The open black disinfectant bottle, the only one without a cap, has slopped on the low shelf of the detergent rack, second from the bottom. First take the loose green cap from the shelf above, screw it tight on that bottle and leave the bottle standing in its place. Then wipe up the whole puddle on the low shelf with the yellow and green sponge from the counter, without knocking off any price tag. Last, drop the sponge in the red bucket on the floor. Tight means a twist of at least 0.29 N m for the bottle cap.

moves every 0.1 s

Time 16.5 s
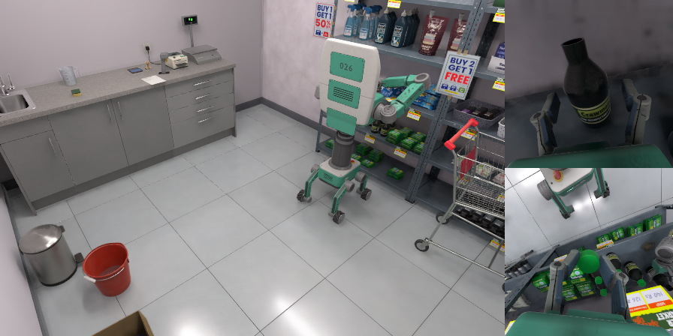C535 R751785878501600500481500598033e804707817 L785848993577522560561501421094e683775950

R499499498500446500500 L509501506
R499499499500448500500 L508501505
R500498499500448500500 L507501505
R500498499500450500500 L506501504
R500499499500453500500 L505501502500500500462
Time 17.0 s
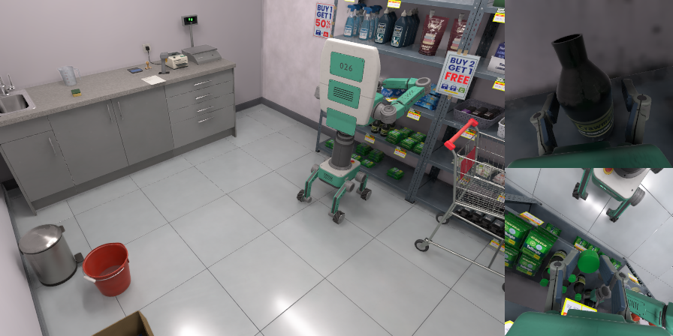C535 R751785878500600500409500541033e808715817 L789850996576522561562500422094e687779945

R500499499500456499500 L503499501
R500499499500458499500
R499499499500462500500
R499499498500468500500
R500499498500481500500
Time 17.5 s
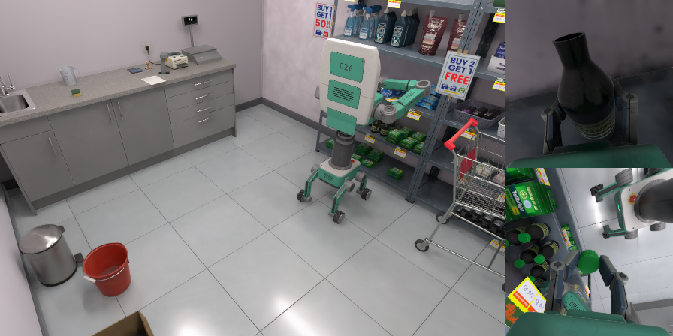C535 R751785878500600500403500475033e810720818 L790850996576522561562500422062e688780945

R500498499
hold
hold
L500498498501500500493
L500498498501500500504
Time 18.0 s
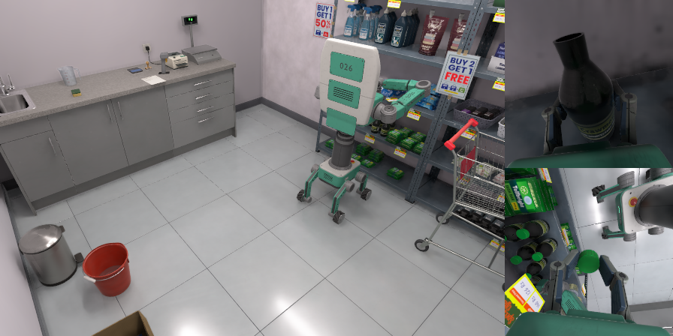C535 R751785878500600500404500473033e810720818 L790850996576522561562501422060e688780944

hold
hold
L500498499500500500490
hold
hold
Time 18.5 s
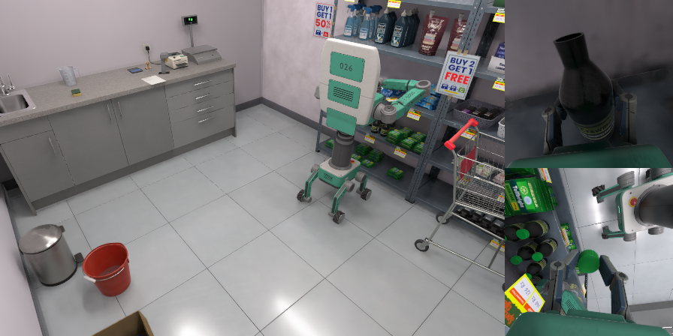C535 R751785878500600500404500474033e810720818 L790850996576522561562500422059e688780944

hold
hold
hold
L493495494
L485492488500500499500
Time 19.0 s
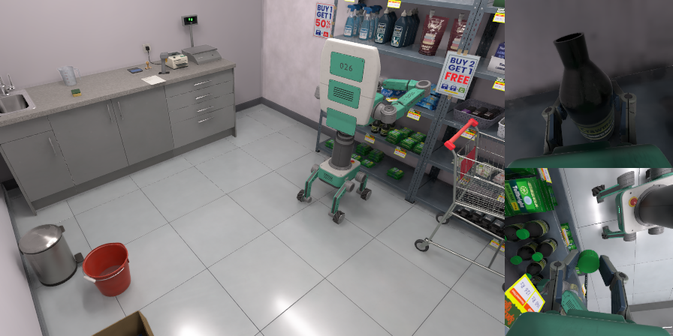C535 R751785878500600500404500474033e810720818 L788850994576522561562500422059e687779945

L474486482500502499500
L466483476500504499500
L462481471501508500500
L462482466501510500500
L466483461500511499500
